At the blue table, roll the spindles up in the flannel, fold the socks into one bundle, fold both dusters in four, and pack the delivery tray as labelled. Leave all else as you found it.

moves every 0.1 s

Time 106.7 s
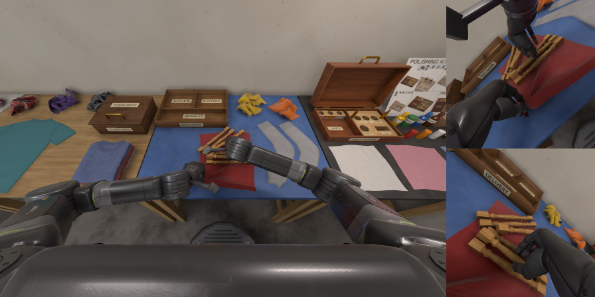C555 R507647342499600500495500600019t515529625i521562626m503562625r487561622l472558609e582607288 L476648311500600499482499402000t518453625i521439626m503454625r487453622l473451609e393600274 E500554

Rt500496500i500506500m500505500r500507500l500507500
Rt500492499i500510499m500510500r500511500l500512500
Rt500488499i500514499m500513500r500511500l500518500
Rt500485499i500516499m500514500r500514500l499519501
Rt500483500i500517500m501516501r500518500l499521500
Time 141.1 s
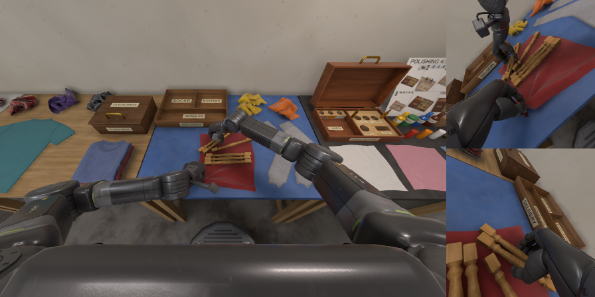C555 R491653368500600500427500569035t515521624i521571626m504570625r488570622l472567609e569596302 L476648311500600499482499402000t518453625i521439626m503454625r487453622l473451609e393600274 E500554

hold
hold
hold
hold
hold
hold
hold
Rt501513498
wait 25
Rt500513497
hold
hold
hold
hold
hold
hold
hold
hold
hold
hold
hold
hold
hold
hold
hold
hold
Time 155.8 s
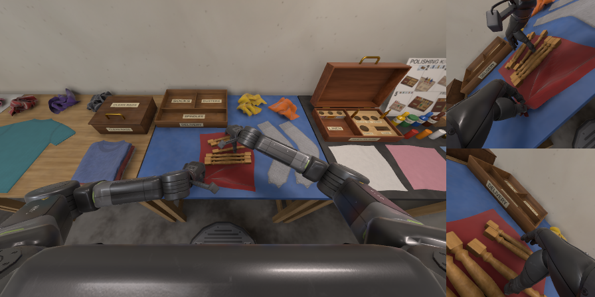C555 R509650364495599515467484593096t515488623i521604625m504606625r487607621l472604603e586604290 L476648311500600499482499402000t518453625i521439626m503454625r487453622l473451609e393600274 E500554

R500500501499500500500
R499500503498500500500
R498500505498500499500
R498500506497500499500
R497501505496499499500
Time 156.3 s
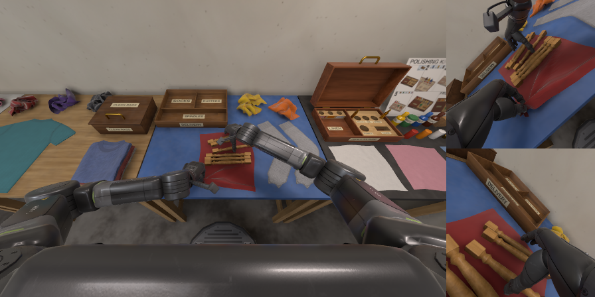C555 R509651367496599510467489594096t515488623i521604625m504606625r487607621l472604603e583603292 L476648311500600499482499402000t518453625i521439626m503454625r487453622l473451609e393600274 E500554

R499501503495499498500
R500502502494499498500
R500501502494499498500
R500501501495500498500
R500500501497500499500
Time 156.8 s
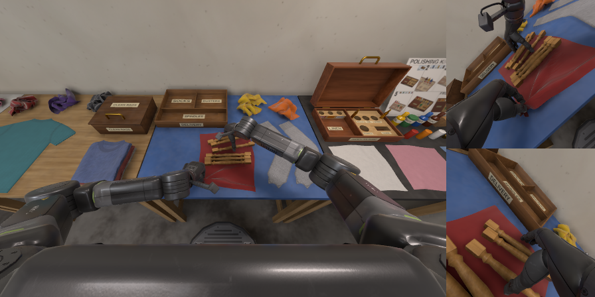C555 R508653367500600500465500594096t515488623i521604625m504606625r487607621l472604603e580600295 L476648311500600499482499402000t518453625i521439626m503454625r487453622l473451609e393600274 E500554

hold
hold
R500499499500500500500
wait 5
Rt500512502i500495501m500494500r500494500l500496502
Rt500518502i500489501m500489500r500488500l500491504
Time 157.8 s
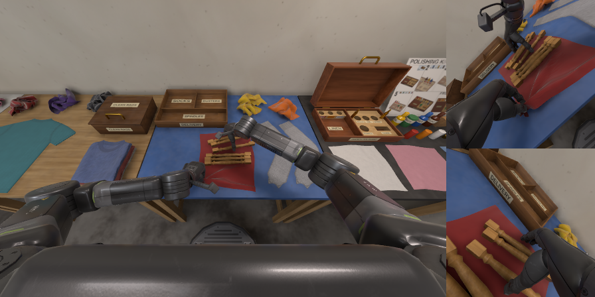C555 R508653368500600500465500594096t515489623i521602625m504605625r487606621l472603603e579600296 L476648311500600499482499402000t518453625i521439626m503454625r487453622l473451609e393600274 E500554

Rt500517501m500488500r500488500l500490505
Rt500513500i501494499m500488500r500488500l500490504
Rt500512500i500494499m500488500r500487500l500488502
Rt500508500i500491499m500488500r500488500l500489501
Rt500507500i500490499m500488500r500489500l500497500
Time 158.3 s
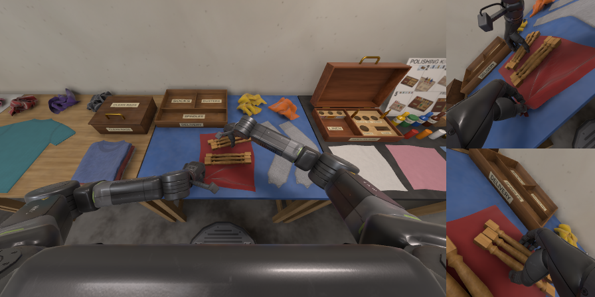C555 R508653368500600500465500594059t515512624i521587626m504586625r487585621l473582610e579600296 L476648311500600499482499402000t518453625i521439626m503454625r487453622l473451609e393600274 E500554

Rt499500500i500495500m499500500r500497500l500501499
Rt500505500i500502500m500502500l500502500
Rt500512499i500501501m500502500
Rt501517498i500497500m500498499r500499500l500501500
Rt500514498i500494500m500497499
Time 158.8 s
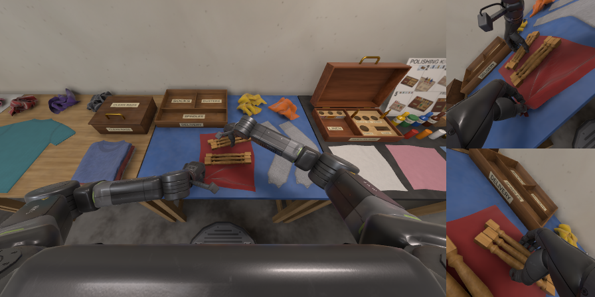C555 R508653368500600500465500594056t516515624i521586626m504586625r487584622l472584610e579600296 L476648311500600499482499402000t518453625i521439626m503454625r487453622l473451609e393600274 E500554

Rt500513498i500491499m500494499l500498500
hold
Ri500492500m500494500
Rt500514498
hold
hold
hold
hold
hold
hold
Rt499514498
hold
hold
hold
hold
hold
hold
hold
hold
hold
hold
hold
Rr501497500
hold
hold
hold
hold
hold
hold
hold
hold
hold
hold
hold
hold
Rt500514498
Rr500497500
Rm501495499
hold
hold
hold
hold
hold
hold
hold
hold
hold
hold
hold
hold
hold
hold
hold
hold
hold
hold
hold
hold
hold
hold
hold
Rm500495499
hold
hold
Rm500495500
hold
hold
hold
Rm500495499
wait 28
R501494499
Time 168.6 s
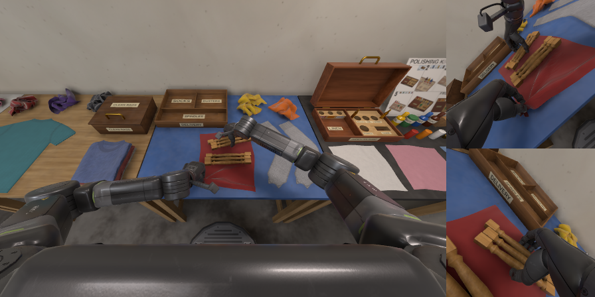C555 R508653368500600500465500594055t515515624i521585626m504584625r488583622l472582610e579600296 L476648311500600499482499402000t518453625i521439626m503454625r487453622l473451609e393600274 E500554

R500489498
R500483498500501500500
R500480495
R499480488501503500500e507495501
R498484480501505500500
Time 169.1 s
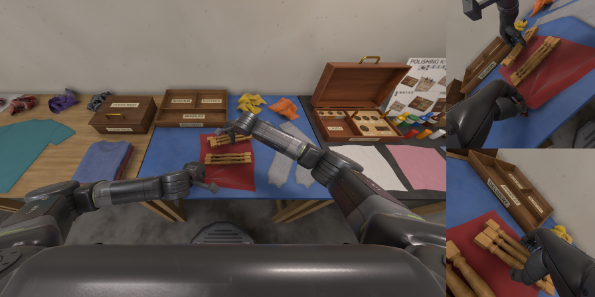C555 R508645365500600500467500594055t515515624i521585626m504584625r488583622l472582610e581598296 L476648311500600499482499402000t518453625i521439626m503454625r487453622l473451609e393600274 E500554

R497491475500506500500
R497497473500507500500
R497499473500507500500
R497499473499506500500
R497499472499506500500
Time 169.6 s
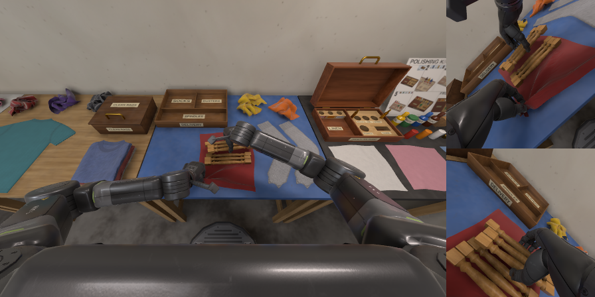C555 R506643352500600500479500598055t515515624i521585626m504584625r488583622l472582610e583602293 L476648311500600499482499402000t518453625i521439626m503454625r487453622l473451609e393600274 E500554

R497499473500506500500
R497501475500506499500e499506495
R498503479500505499500
R499506487500503500500
R500508495r500497499
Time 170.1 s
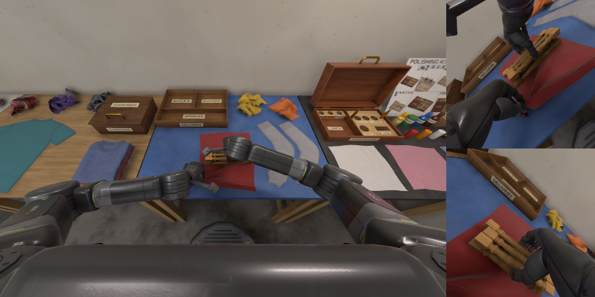C555 R505645341500600500488500599055t515515624i521585626m504584625r488583622l472582610e583606289 L476648311500600499482499402000t518453625i521439626m503454625r487453622l473451609e393600274 E500554

R500505499
hold
hold
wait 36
R500499499
R500500499
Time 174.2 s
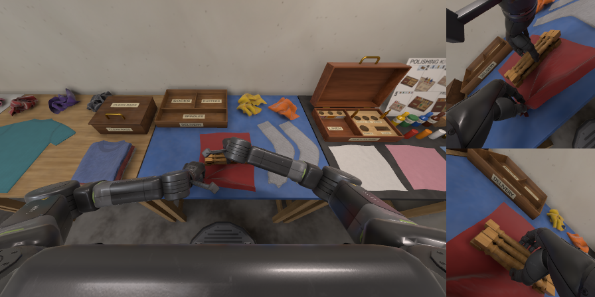C555 R505647340500600500488500599055t515515624i521585626m504584625r487583621l472582610e582606289 L476648311500600499482499402000t518453625i521439626m503454625r487453622l473451609e393601274 E500554

R500501499
R500501499
R499501499
R499501498499500500500
hold
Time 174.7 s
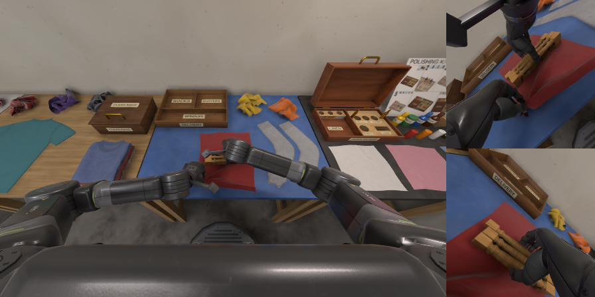C555 R504648340500600499488501599055t515515624i521585626m504584625r487583621l472582610e582607288 L476648311500600499482499402000t518453625i521439626m503454625r487453622l473451609e393601274 E500554

hold
Rr501497500
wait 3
Rt500508499i500496500m500497500r500498500
Rt500501500i500499500m500499500r500499500
Rt500499500i500501500m500501500r500501500l500501500
Rt500499500i500502500m500502500r500502500l500502500
Rt500499500i500503500m500503500r500503500l500503500
Rt500498500i500503500m500503500r500503500l500503500
Rt500490500i500507500m500507500r500507500l500508499
Ri500504500m500504500r500505500
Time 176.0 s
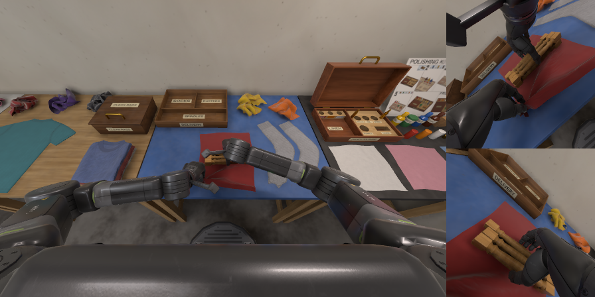C555 R504648340500600499488501599069t515508625i521592626m504591626r488589621l472590609e582607288 L476648311500600499482499402000t518453625i521439626m503454625r487453622l473451609e393601274 E500554

R501500500i500501500m500502500l500505499
Ri500498500
hold
Rl500501500
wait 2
R500496499
R500489499
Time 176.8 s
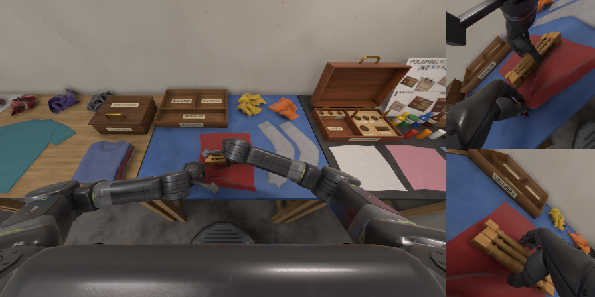C555 R504647340500600499488501599073t515503624i521591626m504591625r488591621l472592608e582607289 L476648311500600499482499402000t518453625i521439626m503454625r487453622l473451609e393601274 E500554

R502482498501500500500
R508478493
R515479486
R523487478500499500500
R527497472500498500500
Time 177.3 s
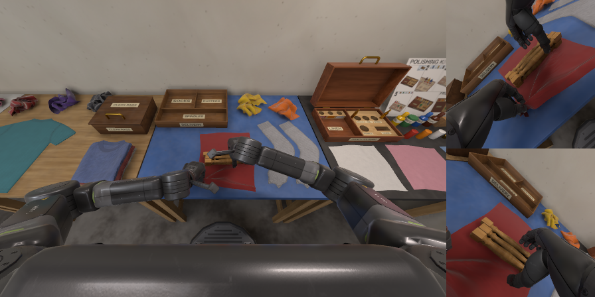C555 R512639333500600500487500599073t515503624i521591626m504591625r488591621l472592608e588605287 L476648311500600499482499402000t518453625i521439626m503454625r487453622l473451609e393600274 E500554

R529501470e532496481
R529503470500499499500
R527506471500498499500
R525509471
R522514472499499500500
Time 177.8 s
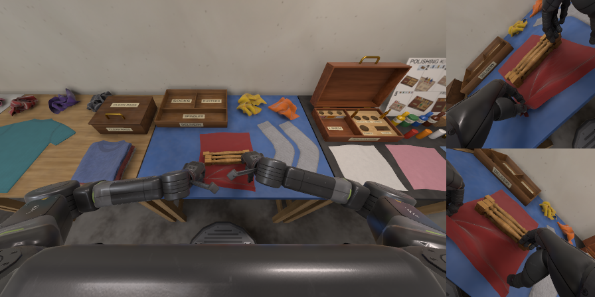C555 R526642317501600501485499599073t515503624i521591626m504591625r488591621l472592608e605603275 L476648311500600499482499402000t518453625i521439626m503454625r487453622l473451609e393600275 E500554

R517516476499499500500
R512513482
R508509488500499500500
hold
hold
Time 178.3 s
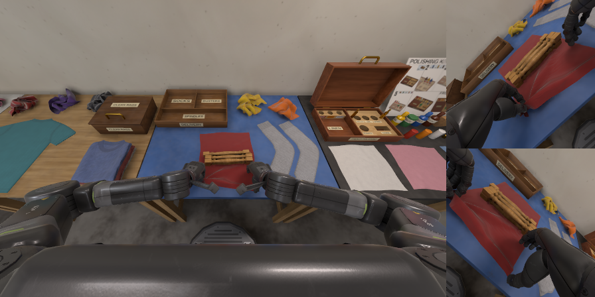C555 R530647311500600501483500599073t515503624i521591626m504591625r488591621l472592608e612602266 L476648312500600499482499402000t518453625i521439626m503454625r487453622l473451609e392600275 E500554

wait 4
R500500501
hold
hold
hold
R499500499t500505500i500497500m500496500r500495500l500495501
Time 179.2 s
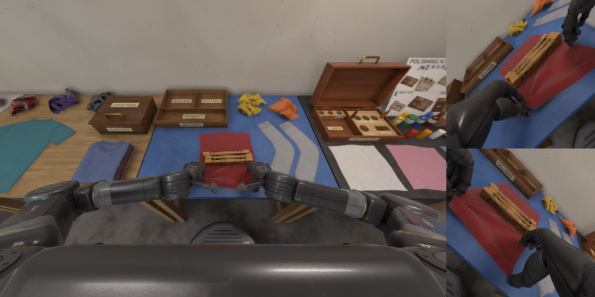C555 R530647311500600500483500599073t515503624i521591626m504591625r488591621l472592608e611602267 L476648311500600499482499402000t518453625i521439626m503454625r487453622l473451609e393600275 E500554

R499501499t500510500i500491500m500490500r500489500l500489501
R499502499500499500500t500512500i500489500m500488500r500487500l500489500
R499502499t499511500i500489500m500488500r500488500l500493499
R498503498500499500500t499510500i500488500m500488500r500494500l500493499
R498504498t500508500i500495500m500495500r500495500l500496500
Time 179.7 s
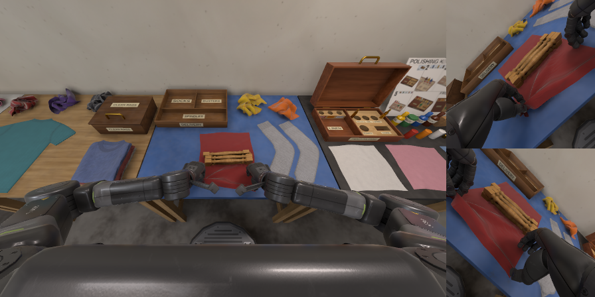C555 R530648310500600501482500598044t515517624i521577626m504576626r488575621l473578609e611603266 L476648311500600499482499402000t518453625i521439626m503454625r487453622l473451609e393600275 E500554

R498504498500499500500t500502500i500494500m500495500r500496500l500496500
R498503499t500503500
R498503499500499500500t500502499i500496499m500497499
R498504499500498500500t500501500i500499500m500499500
R498504498t500501500
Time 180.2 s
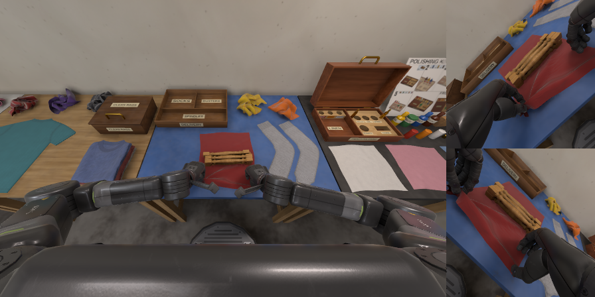C555 R529651309500600500480500598033t515522624i521570625m504570625r488572621l472574609e611603266 L476648311500600499482499402000t518453625i521439626m503454625r487453622l473451609e393600275 E500554

R498503498m500501500
R498503498499499501500
R498503499
R499502499500499500500
hold
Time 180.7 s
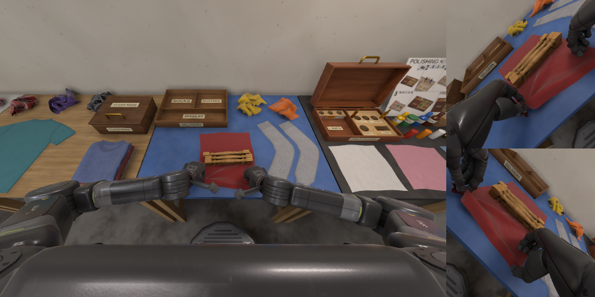C555 R528653309500600500478500598034t515522624i521571626m504571625r488572621l472574609e611604265 L476648311500600499482499402000t518453625i521439626m503454625r487453622l473451609e393600275 E500554

hold
R500500500
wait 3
R500501500
R500502500
R500503500
R500504499i500501500
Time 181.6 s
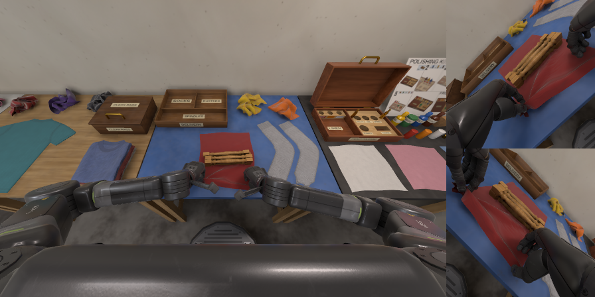C555 R528653309500600501478499598033t515522624i521570625m504571625r488572621l472574609e611604265 L476648312500600499482500402000t518453625i521439626m503454625r487453622l473451609e393600275 E500554

hold
R500503499
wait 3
Rt500504500i500496500m500495500r500496500l500495500
R500502500
Rt500505500i500495500r500496500l500495500
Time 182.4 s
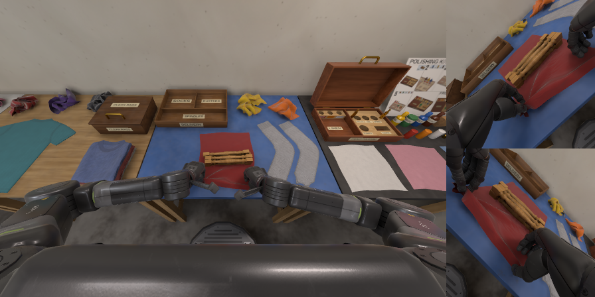C555 R528653309499600500478500598029t515524624i521569625m504568625r488569621l472570609e611604265 L476648312500600499482500402000t518453625i521439626m503454625r487453622l473451609e393601275 E500554

R501503500t500505500i500495500m500495500r500496500l500495500
Rt500505500i500495500m500495500r500496500l500495500
Rt500505500i500495500r500496500l500495500
Rt500506500i500494500m500495500r500496500l500495500
Rt500506500i500494500m500495500r500496500l500495500
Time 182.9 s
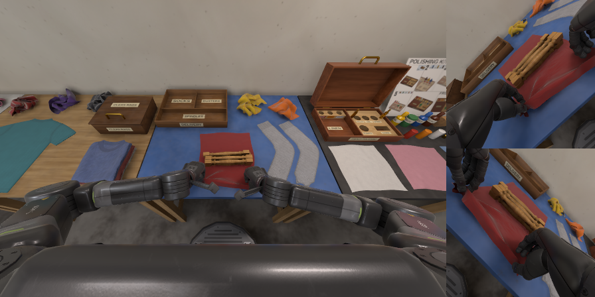C555 R528653309499600500478500598020t515528625i521563626m504561625r488563621l472563609e611604265 L476648312500600500482500402000t518453625i521439626m503454625r487453622l473451609e393601275 E500554

R501503500t500507499i500493499m500495500r500496500l500495500
Rt500508499i500493499m500495500r500496500l500494500
R501502500t500508499i500493499m500495500r500496500l500494500
Rm500495500r500496500l501494500
R500502501t500506500i500496500m500495500r500496500l501494500
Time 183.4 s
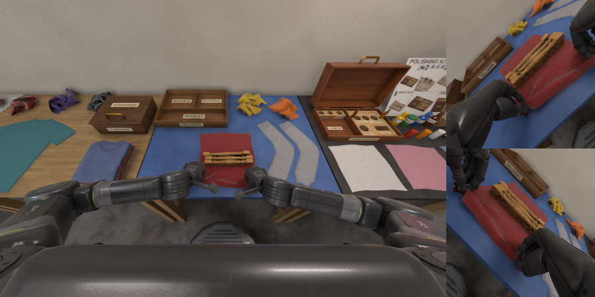C555 R528653309500600500478500598003t515535625i521553625m504553625r488556621l472554609e611604265 L476648312500600499482500402000t518453625i521439626m503454625r487453622l473451609e393601275 E500554

R500503501t500506500i500496500m500495500r500496500l500494500
Rt500506500i500496500m500494500r500496500
Rt501508499i500495499r500495500
R501503500t501510499r500495500
R501503500t501510497i500497499m500497498r500495500
